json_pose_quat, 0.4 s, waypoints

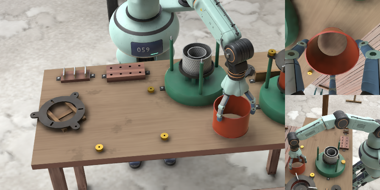R 600 271 111, 0 -1 -100, 99 16 0, 128, tips 0 -73 147, 61 35 147, -63 37 147. Base. Camera 1838 -93 1289, -75 2 -66, 8 100 -5
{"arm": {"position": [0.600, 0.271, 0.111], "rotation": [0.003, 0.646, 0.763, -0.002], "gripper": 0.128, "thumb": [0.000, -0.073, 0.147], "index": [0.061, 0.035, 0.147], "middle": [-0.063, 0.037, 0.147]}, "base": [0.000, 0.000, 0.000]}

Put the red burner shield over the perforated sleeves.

{"arm": {"position": [0.577, 0.263, 0.276], "gripper": 0.114, "thumb": [0.000, -0.059, 0.149], "index": [0.043, 0.024, 0.149], "middle": [-0.044, 0.025, 0.150]}}
